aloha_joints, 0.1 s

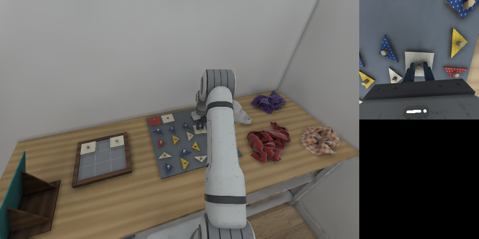R joints 19 57 80 0 43 -18, 663 -205 828, 0 0 -100, -1 -100 0, 22. Torso joints 541. Base. Camera 3 126 1577, 70 -21 -68, -29 -96 0
[0.326, 0.998, 1.392, -0.007, 0.752, -0.307, 0.20, 0.541, 0.000, 0.000, 0.000]

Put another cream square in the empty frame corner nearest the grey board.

[0.326, 0.997, 1.395, -0.007, 0.750, -0.307, 0.00, 0.541, 0.000, 0.000, 0.000]
